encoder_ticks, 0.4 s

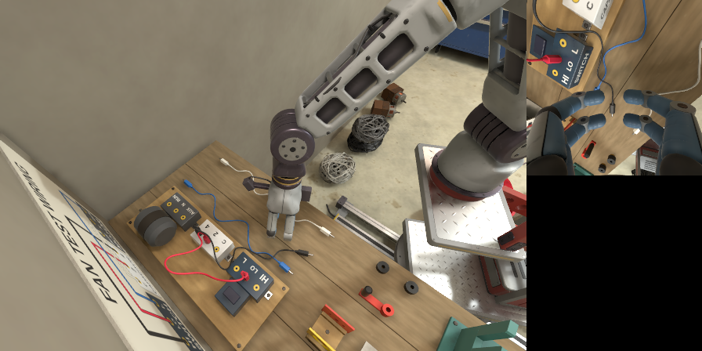R joints -27 28 108 18 38 99, 759 293 91, 2 23 -97, 7 -97 -22, 23, tips 18 -19 131, 18 20 131, -18 20 131, -18 -20 131. Torso joints 395. Base. Camera 711 554 655, 18 -57 -80, -97 -24 -5
1743,2367,3280,2256,2484,3178,23,18,-19,131,18,20,131,-18,20,131,-18,-20,131,395,0,0,2048

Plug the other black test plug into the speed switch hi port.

1664,2394,3311,2048,2458,3566,23,18,-19,131,18,20,130,-18,19,130,-18,-20,131,395,0,0,2048
